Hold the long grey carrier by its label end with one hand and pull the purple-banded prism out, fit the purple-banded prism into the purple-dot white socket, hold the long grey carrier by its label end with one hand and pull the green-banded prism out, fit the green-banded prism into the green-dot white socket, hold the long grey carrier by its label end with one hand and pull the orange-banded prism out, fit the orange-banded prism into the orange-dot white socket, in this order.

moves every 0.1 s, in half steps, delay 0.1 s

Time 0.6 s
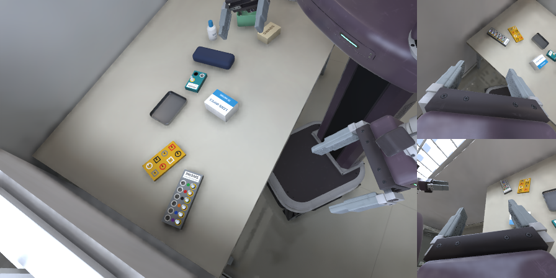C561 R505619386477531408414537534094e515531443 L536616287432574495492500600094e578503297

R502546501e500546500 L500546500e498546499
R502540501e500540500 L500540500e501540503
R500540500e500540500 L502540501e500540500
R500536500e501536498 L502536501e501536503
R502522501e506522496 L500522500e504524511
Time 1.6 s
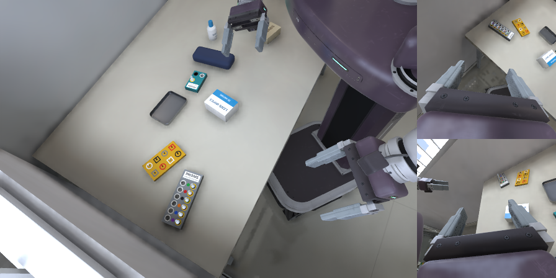C561 R505634386477531408414537534094e515547443 L536630287433574495492500600094e578519298

R483506484502496496500 L477510497507494494500
R465514465503492493500 L452520494513486490500
R450518441507490494500 L424528493515478485500
R440520423508490497500 L406532496519474482500
R439522414507492503500 L397532501516470483500
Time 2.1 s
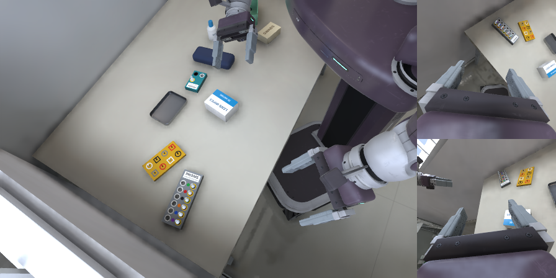C561 R496637376485535408413539529094e509548432 L523636286440580494479491597094e568520299

R445524412508496512500 L399530501514468484500
R447526416507500518500 L400530504510466482500
R454528421505500518497 L404530504507466484482
R465524436505500513500 L423526506503472488500
R473520453505502509500 L443520506501478494500
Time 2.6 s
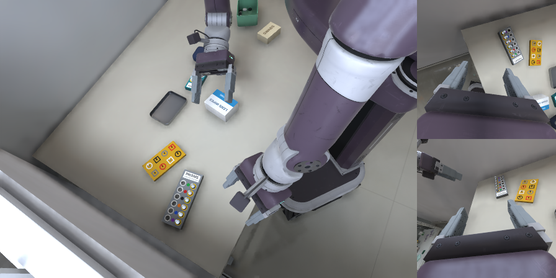C561 R482645352485540409408528527091e503553410 L496646286457590487449488585076e545527306

R478516462503502508500 L454516506500480496500
R479518463503502508496 L457516507500480496482
R472528449506502507500 L447524512496476494500
R462544427508502508496 L427532512494468493481
R456558417508504512500 L417540509491462496500
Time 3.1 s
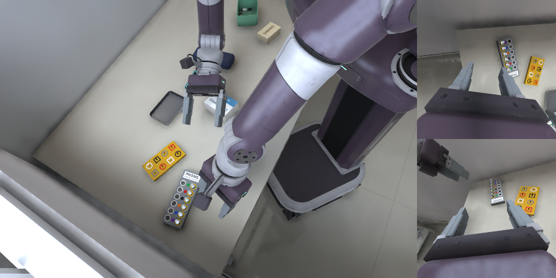C561 R474652338482542411406520529083e502560399 L481652288467592478431493572044e545544316

R455564419509506515497 L417546509487460499482
R465560430510508517500 L428544510486464502500
R477550444510510517500 L446536509485468504500
R487538459506508516500 L461528509487474505500
R492526473505506513500 L473524508491480505500
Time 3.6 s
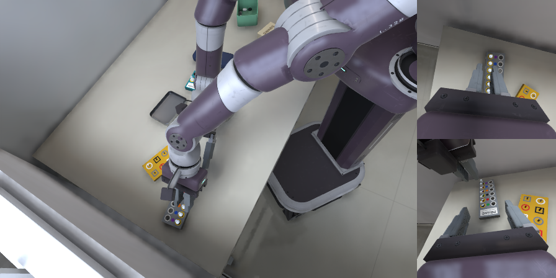C561 R464668318471545416406505535080e503576384 L462664290479589458410500544021e530569323

R496516483 L483516504494488504500
hold
hold
hold
L502498501500500500500
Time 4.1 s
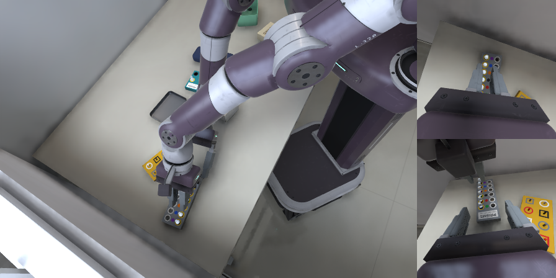C561 R464671315468546417407500537080e504581381 L459667291481587454407500538021e526576325

hold
hold
hold
R500504496 L502502501
R499510488500502500500 L503504499
R499514488 L503506499
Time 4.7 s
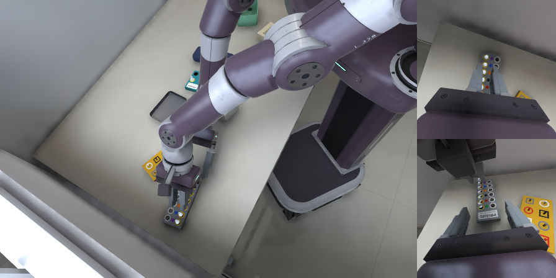C561 R463672315468545417407500537080e504582381 L458668291481587454407500538021e526577325

R501516494502500501492 L503508499
R501518498 L502508501
R502522501 L504506502
R502514501 L504506500
R502504501 L503506499
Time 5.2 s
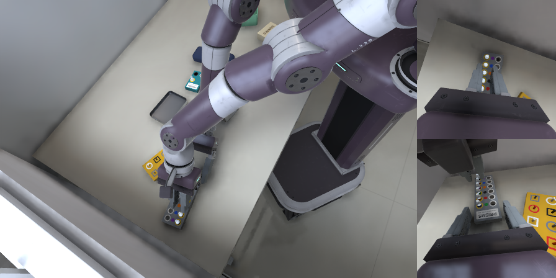C561 R463677313467546418407500537072e504587380 L459670291481587454407500538021e526578325

hold
hold
R502498501500500500460 L502498501
R502500501500500500460
R502498501500500500460
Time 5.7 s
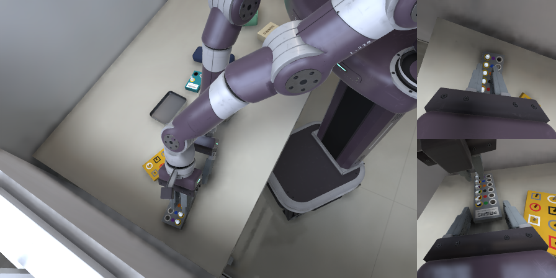C561 R463678313467546418407500537072e504588380 L459671290481587454407500538021e526579325

R501498503500500500490
R502498501500500500490
R502500501500500500490
R502502501
R501506503
R501508503
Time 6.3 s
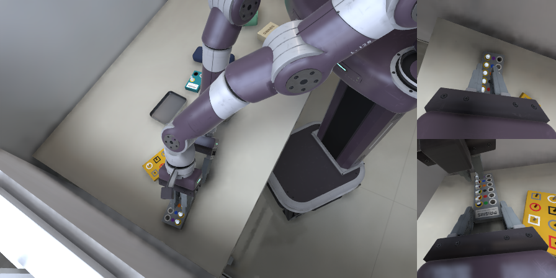C561 R463678313467546418407500537060e504588380 L459671290481587454407500538021e526579325

R503510503
hold
R503510503503502499500
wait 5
L502498501
hold
hold
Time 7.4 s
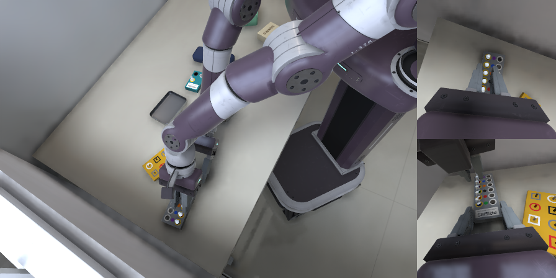C561 R463678313467545417407500537060e504589380 L459671290481587454407500538021e526579325

L499510502
L499520502500500500496
L500522500
L500518500
L500510500
L502504501
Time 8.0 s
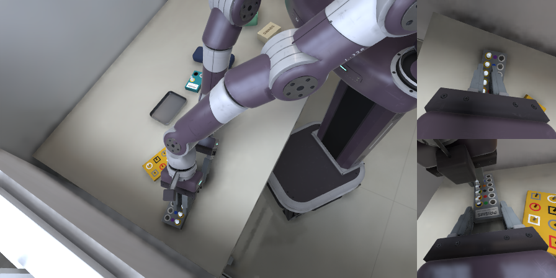C561 R463678313467545417407500537060e504589380 L459676290481587454407500538017e525583324

hold
hold
L500498500500500500497
hold
L502500501500500500497
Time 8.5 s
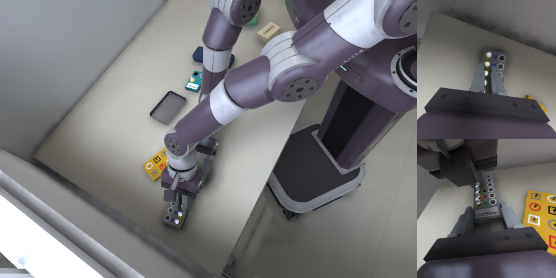C561 R463678313467545417407500538060e504589380 L459676290481587454407500538014e525584324

hold
L502500501500500500497
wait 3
L502498501
L500496500
L500494500
L500490500
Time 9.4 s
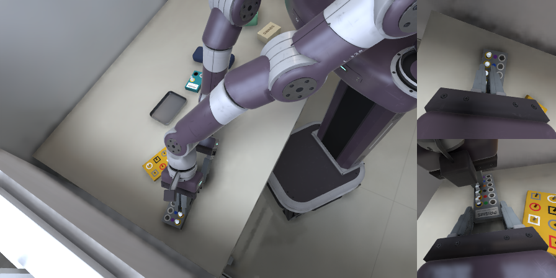C561 R463678313467545417407500538060e504589380 L459676291481587454407500538010e525584325

L500488500
L502488501
L502484501
L502480501
L502486501
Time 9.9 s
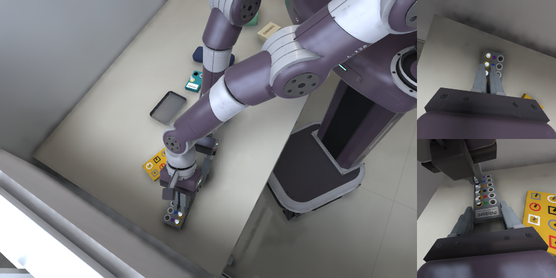C561 R463678313467545417407500538060e504589380 L459673291481587454407500538010e525581325

hold
hold
L488482493
L472468483
L459478478
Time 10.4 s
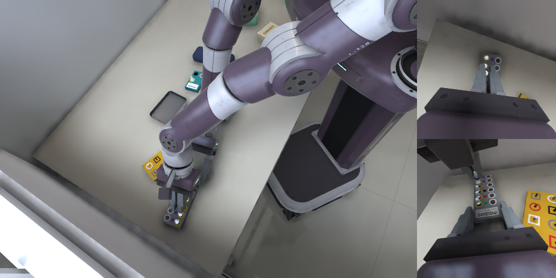C561 R463678313467545417407500538060e504589380 L457669289481587454407500538010e525580324

L455498474
L462516477498500499500e468534488
L474526484
L487518494
hold
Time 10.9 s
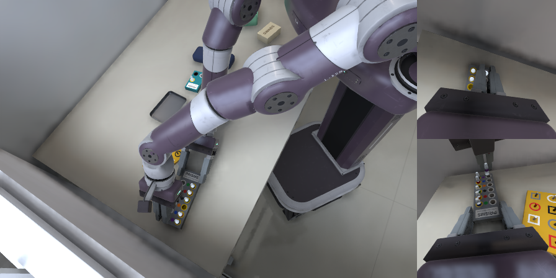C561 R463678313466545417407500538060e504589380 L447672284482587453407501537010e517586321

hold
hold
L500504500502500501495
L502506501502500501495
L502506501500500500495
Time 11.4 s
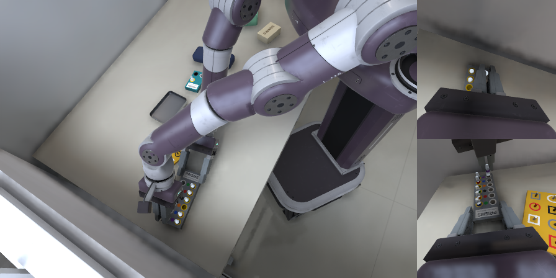C561 R463678313466545417407500538060e504589380 L447673284482587454407500537009e517588321

L501506503
L501504503
L500502500
L502502501
L502502501
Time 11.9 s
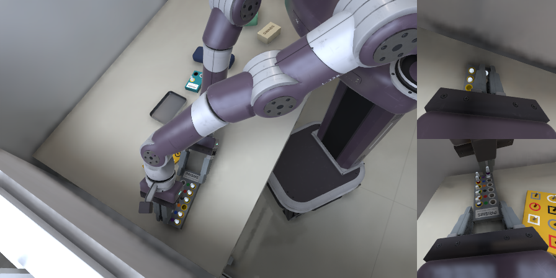C561 R463678313466545417407500538060e504589380 L447674284482587454407501537009e517589321

L502504501
L503504499
hold
L500502500
hold
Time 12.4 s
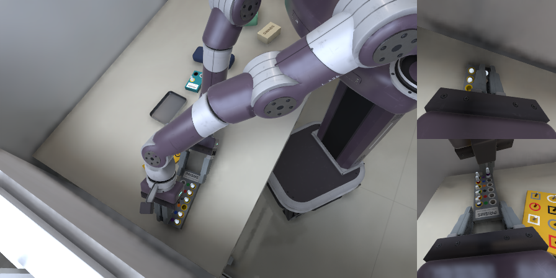C561 R463678313466545417407500538060e504589380 L447675284481587454407500538009e517590321

hold
hold
L500504500
L500508500
L500510500e492502499
L500508500e492498499
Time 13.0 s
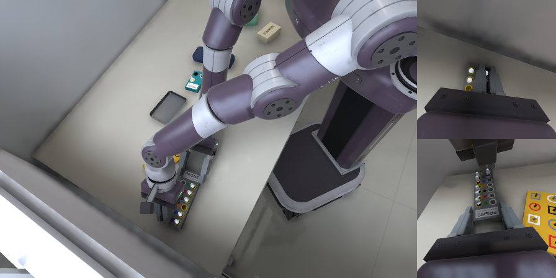C561 R463678313466545417407500538060e504589380 L447676284482587454407501537009e517591321

L500506500e496502498
hold
hold
hold
L501502498
L501498498500500500511
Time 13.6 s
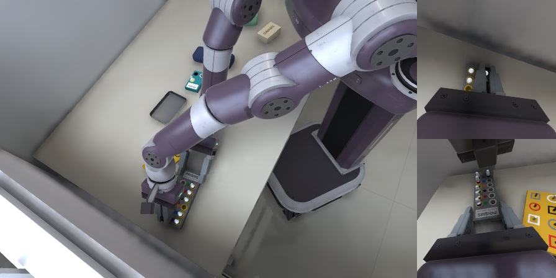C561 R463678313466545417407500538060e504589380 L447677284482587454407500537009e516590321

hold
L500498500500500500500
hold
L502496501
L502490501
L502482501
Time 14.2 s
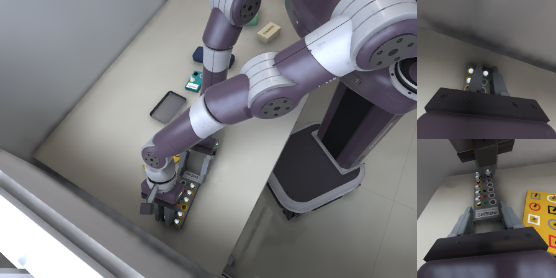C561 R463678313466545417407500538060e504589380 L447676284482587454407501537020e516589321

L502470501
L504462502501500498500
L517466512508500497500
L533478525516500494500
L548494539524500491500
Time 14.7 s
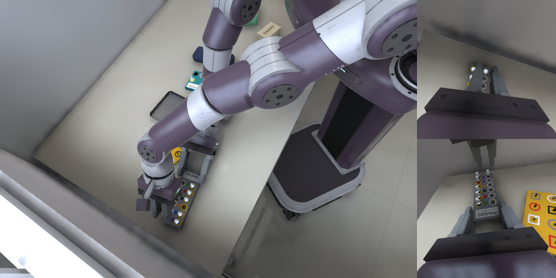C561 R463678313466545417407500538060e504589380 L448669285482588456407500538020e517580321

L556508546529500489500
L548518541525500489500
L534522526517500492500
L517516512
L505506504
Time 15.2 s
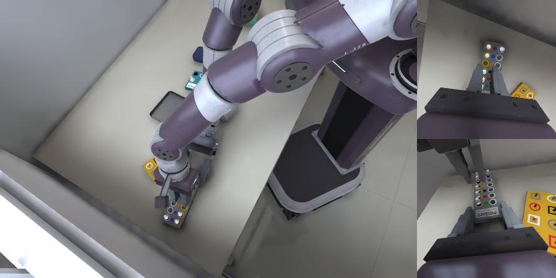C561 R463678313466545417407500538060e504589380 L460671295489596474407500538020e519571320

L501500503503500499500
L502498501
hold
hold
hold
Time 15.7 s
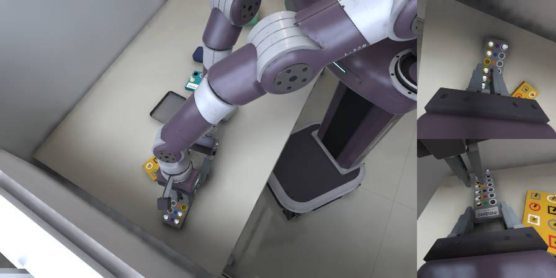C561 R463678313466545417407500538060e504589380 L461672296490597476407500538020e519571320

L499512502
L499524502500500500497
L500524500
L502518501
L500510500
L500504500
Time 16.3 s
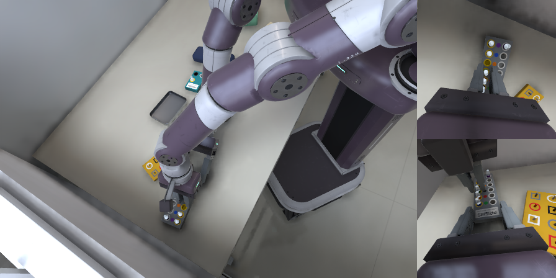C561 R463678313466545417407500538060e504589380 L461677296490597476407500538017e518575319

L500500500
L502500501500500500497
hold
L502498501500500500497
L500498500499500502497
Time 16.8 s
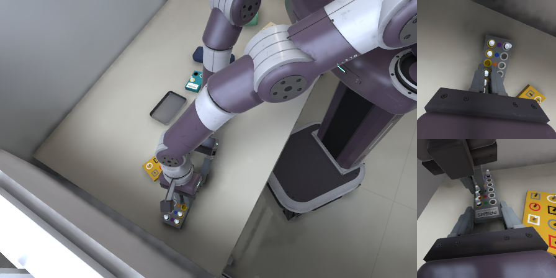C561 R463678313466545417407500538060e504589380 L461678296490597476407500538014e518576319

L500498500499500502497
L500498500500500500497
hold
hold
hold
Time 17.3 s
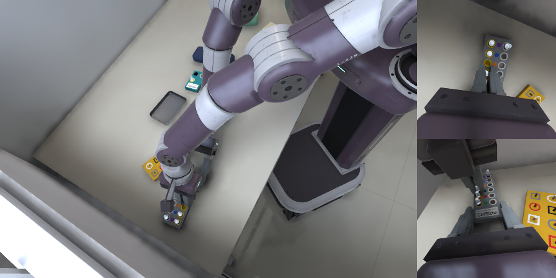C561 R463678313466545417407500538060e504589380 L460678296490597476407500538010e518576319

hold
L500496500
L500494500
L500490500
L500486500
L502476501
L501468503
L500466515
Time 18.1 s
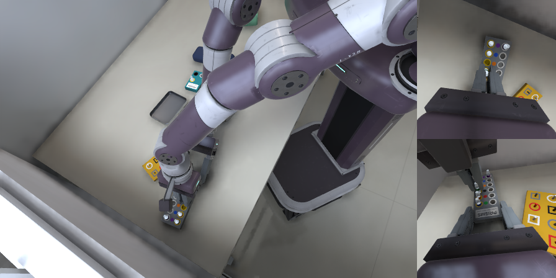C561 R463678313466545417408500538060e504589380 L460674296490597476407500538010e519573320

L493470530
L490486544
L487504553
L489520545
L493528530
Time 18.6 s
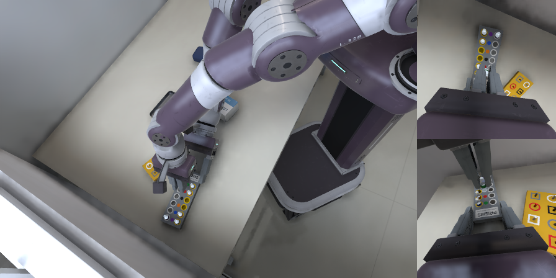C561 R463678313466545417407500538060e504589380 L458669305490597476407500538010e518570325

L498520514
L500506504500502500500
hold
hold
L501502498500500500495
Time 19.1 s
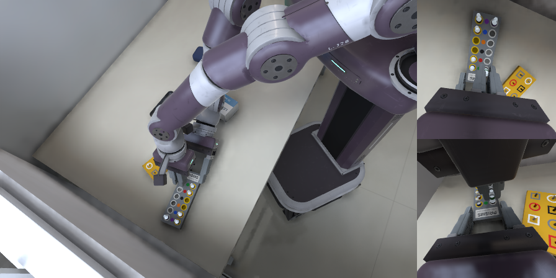C561 R463678313466545417407500538060e504589380 L457674309490597476408500539010e517574327

L499504497500500500495
L501504498500500500495
L501504498
L500504500
L502502501
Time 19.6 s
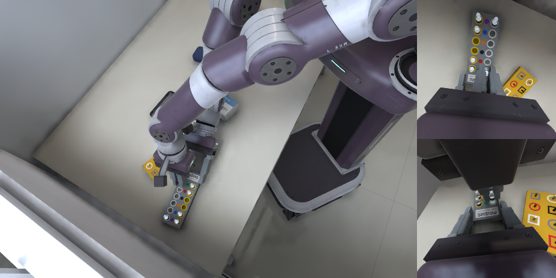C561 R463678313466545417407500538060e504589380 L457675309490597476408500539010e517575327

L504502502
L504502502
L504504500
hold
L503504499
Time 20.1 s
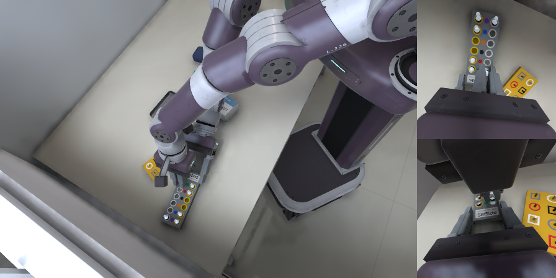C561 R463678313466545417407500538060e504589380 L457676309490596476408500539010e517575327

hold
L502502501
hold
hold
hold
L502504501
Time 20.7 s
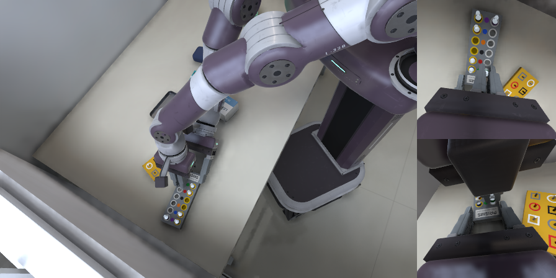C561 R463678313466545417407500538060e504589380 L457676309490596476408500539010e517576327

L500508500
L500508500
L501508498
hold
hold
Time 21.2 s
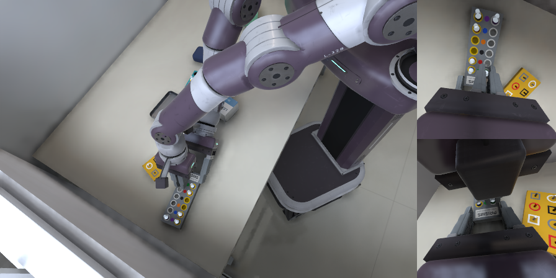C561 R463678313466545417407500538060e504589380 L457678309490597476408500539010e516578327

L500502500
L500500500500500500511
L500498500
L500496500
L503488499
L503480499
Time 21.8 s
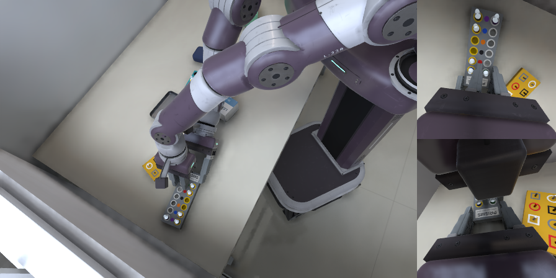C561 R463678313466545417407500538060e504589380 L457678309490597476408500539021e516578327

L500470500
L503464499
L508468492497500503500
L514480482492500503500
L518492473489500504500
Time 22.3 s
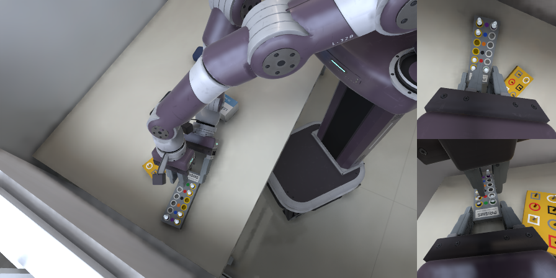C561 R463678313466545417407500538060e504589380 L457670308489596475408500539021e518570327

L523502468487498505500
L520510474489498504500
L514514482493500501500
L508510491
hold
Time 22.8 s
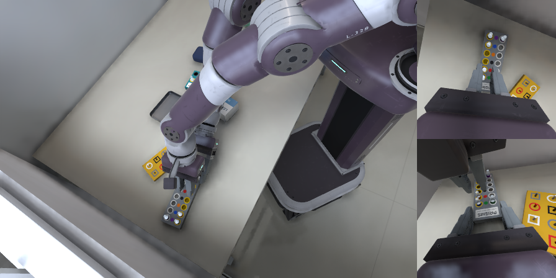C561 R463678313466545417407500538060e504589380 L462671301486593466408500538021e521569326

L502500501499500502500
hold
L500498500
hold
hold
L500510500
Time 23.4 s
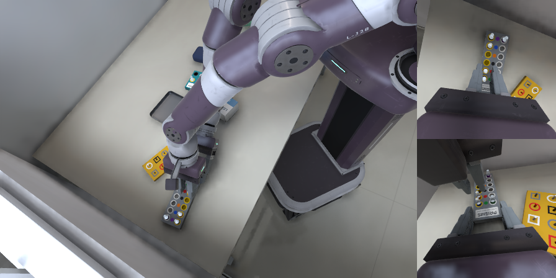C561 R463678313466545417407500538060e504589380 L462672301485593465408500538021e521569326

L500520500500500500496
L500522500
L500518500500500500500
L500510500
L502504501
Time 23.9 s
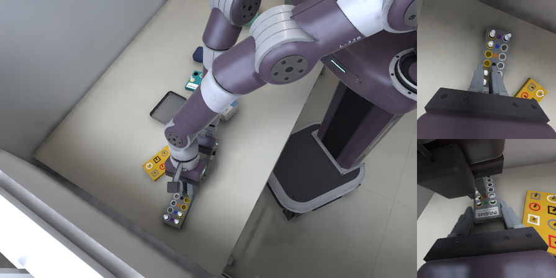C561 R463678313466545417407500538060e504589380 L462677301486593465408500538017e520573326

L500500500
hold
hold
L502498501500500500497
hold
L502500501500500500497
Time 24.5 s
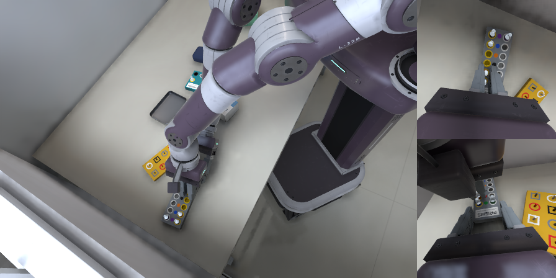C561 R463678313466545417407500538060e504589380 L462677301486593465408500538014e520574326

hold
L500500500500500500497
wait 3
L500496500
L501494498
L501490498
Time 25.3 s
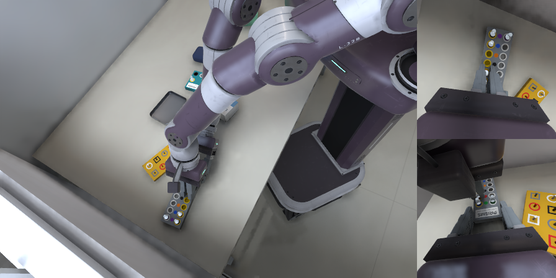C561 R463678313466545417408500538060e504589380 L462677301486593465408500538010e520574326

L500486500
L502476501
L500468500
L490466493
L476468485
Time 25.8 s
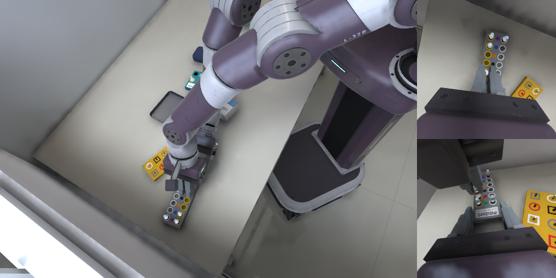C561 R463678313466545417407500538060e504589380 L462672301486593465408500538010e521570326

L461484479
L452504475
L461522479
L476530485
L488520493
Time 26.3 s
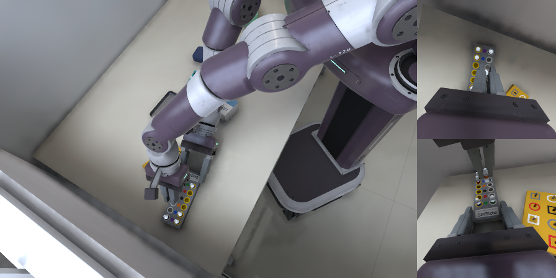C561 R463678313466545417408500538060e504589380 L452671295486593466407501538010e516576323

hold
hold
hold
L501502498500500500495
L501504498
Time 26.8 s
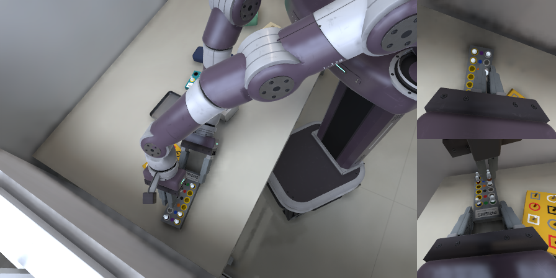C561 R463678313466545417408500538060e504589380 L451673294486593465407500538010e515579322

L502504501
L502504501
L502506501
hold
L502504501
